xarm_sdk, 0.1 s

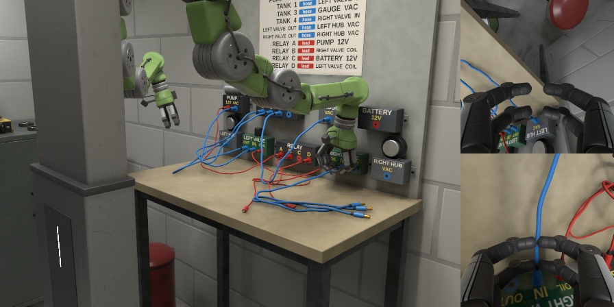R 597 -188 56, 4 21 -98, 0 98 21, 0, tips 18 -8 130, 18 8 131, -18 8 130, -18 -9 130. L 489 469 133, 22 -19 -96, 65 76 0, 14, tips 19 15 130, 18 -15 130, -18 -15 130, -18 15 130. Base. Camera -517 -888 395, 68 70 -21, 72 -70 0
right.set_servo_cartesian([597.2, -188.3, 56.1, 168.0, 2.1, 179.3])
right.set_gripper_position(0)
right.move_thumb(18.3, -7.8, 130.4)
right.move_index(18.4, 7.7, 131.0)
right.move_middle(-18.4, 7.9, 130.0)
right.move_ring(-18.4, -9.5, 129.9)
left.set_servo_cartesian([489.2, 468.6, 133.4, -179.9, 17.0, 139.7])
left.set_gripper_position(97)
left.move_thumb(18.8, 14.9, 130.5)
left.move_index(18.4, -15.5, 130.5)
left.move_middle(-18.4, -14.7, 130.4)
left.move_ring(-18.4, 15.3, 130.5)
base.move(0.0, 0.0, 0.0)

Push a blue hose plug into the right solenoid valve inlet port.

right.set_servo_cartesian([597.2, -188.5, 58.9, 168.0, 2.2, 179.3])
right.move_thumb(18.3, -1.8, 124.4)
right.move_index(18.4, -4.3, 121.5)
right.move_middle(-18.4, -2.2, 122.1)
right.move_ring(-18.4, 1.5, 121.9)
left.set_servo_cartesian([489.1, 468.5, 133.4, -179.8, 16.9, 139.7])
left.set_gripper_position(96)
left.move_thumb(18.8, 14.8, 130.5)
left.move_index(18.4, -15.4, 130.5)
left.move_middle(-18.4, -15.0, 130.6)
left.move_ring(-18.4, 15.1, 130.3)
